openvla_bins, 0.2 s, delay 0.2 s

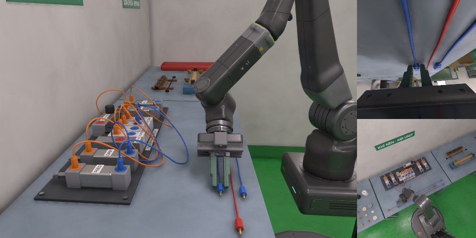R 98 150 684, -6 87 -49, 100 2 -8, 17. Base. Camera 1194, -1 -94 -34

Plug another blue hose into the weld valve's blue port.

128 121 128 130 127 129 1 128 128 128
